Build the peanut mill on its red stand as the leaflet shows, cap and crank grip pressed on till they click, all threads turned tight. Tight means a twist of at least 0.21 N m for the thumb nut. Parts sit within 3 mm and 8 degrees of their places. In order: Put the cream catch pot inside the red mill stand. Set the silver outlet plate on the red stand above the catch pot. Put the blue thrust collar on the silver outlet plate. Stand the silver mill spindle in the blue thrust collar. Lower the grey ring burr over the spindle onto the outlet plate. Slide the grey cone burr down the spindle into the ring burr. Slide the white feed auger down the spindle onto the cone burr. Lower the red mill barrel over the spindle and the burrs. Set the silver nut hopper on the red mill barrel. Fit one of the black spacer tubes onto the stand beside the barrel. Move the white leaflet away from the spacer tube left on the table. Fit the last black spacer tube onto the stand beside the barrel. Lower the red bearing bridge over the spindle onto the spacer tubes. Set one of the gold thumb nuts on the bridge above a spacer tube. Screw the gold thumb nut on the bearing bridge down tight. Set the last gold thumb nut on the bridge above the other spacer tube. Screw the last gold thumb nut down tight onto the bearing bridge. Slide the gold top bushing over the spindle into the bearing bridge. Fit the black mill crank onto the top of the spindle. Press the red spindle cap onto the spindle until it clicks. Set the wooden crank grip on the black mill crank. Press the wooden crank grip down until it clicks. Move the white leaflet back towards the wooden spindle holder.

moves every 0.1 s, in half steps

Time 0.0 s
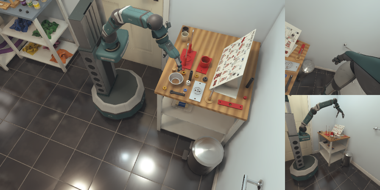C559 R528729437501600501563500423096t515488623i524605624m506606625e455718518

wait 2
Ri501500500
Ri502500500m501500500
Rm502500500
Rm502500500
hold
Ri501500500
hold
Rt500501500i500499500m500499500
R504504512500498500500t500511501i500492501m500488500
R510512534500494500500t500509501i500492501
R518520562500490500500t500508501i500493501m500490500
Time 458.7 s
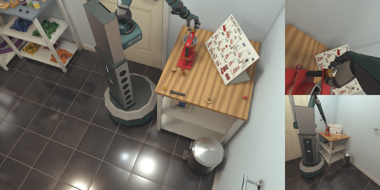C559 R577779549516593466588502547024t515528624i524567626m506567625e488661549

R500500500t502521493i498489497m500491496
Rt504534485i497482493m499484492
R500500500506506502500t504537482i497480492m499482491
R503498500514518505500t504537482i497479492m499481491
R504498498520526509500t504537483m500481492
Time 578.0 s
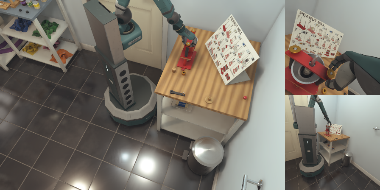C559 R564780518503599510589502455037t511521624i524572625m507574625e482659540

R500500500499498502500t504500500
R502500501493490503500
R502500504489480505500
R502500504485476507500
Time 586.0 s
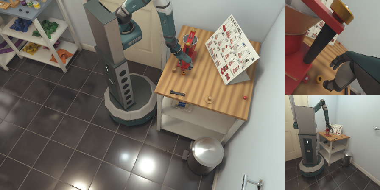C559 R560817497500600500588500452046t515517624i524577625m506578625e510680520

R500560500
R500536500
R499520502
R500508500
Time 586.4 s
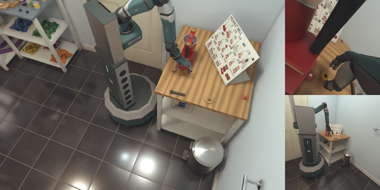C559 R560826497500600500588500452046t515517624i524577625m506578625e516688516

R500506500
hold
hold
hold
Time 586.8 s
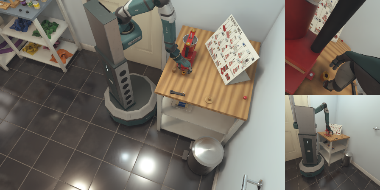C559 R560827496500600500588500452046t515517624i524577625m506578625e517688516

R500514500
R499530502
R499536502
R499532502
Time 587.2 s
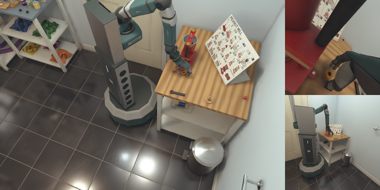C559 R560832497500600500588500452046t515517624i524577625m506578625e519692515

R500520500
R500508500
hold
Rt500505500i500496500m500495500
hold
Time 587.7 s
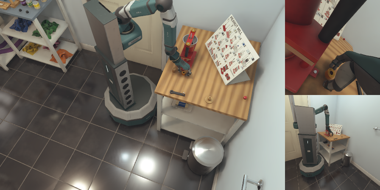C559 R560834497500600500588500452045t515517624i524577625m506577625e520695514

Rt500505500i500496500
Rt500504500i500496500m500495500
Rt500503500i500496500
Rt500503500i500496500m500496500
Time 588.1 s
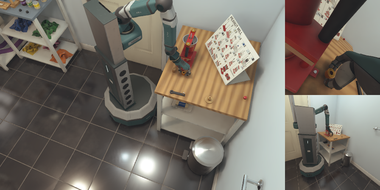C559 R560834497500600500588500452033t515523624i524571625m506570625e520695514

Rt500503500i500496500m500495500
Rt500504500i500496500
Rt500504500i500496500m500495500
Rt500504500i500496500m500495500
